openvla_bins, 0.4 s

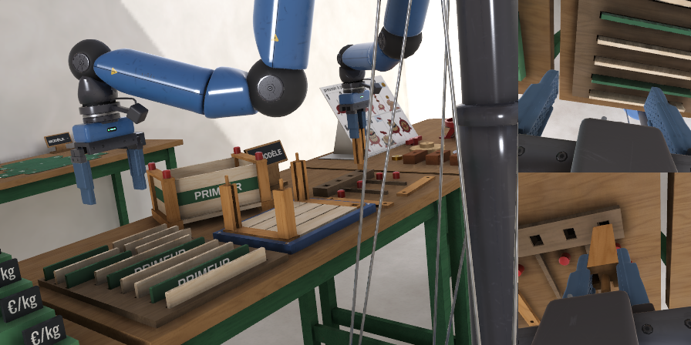R 294 -117 1737, 13 97 19, 68 -23 69, 27. L -254 30 1027, 13 97 19, 68 -22 70, 94. Base. Camera 383, -13 -97 -19

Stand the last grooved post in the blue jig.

129 129 83 134 172 137 3 128 128 128 128 128 128 255 128 128 128
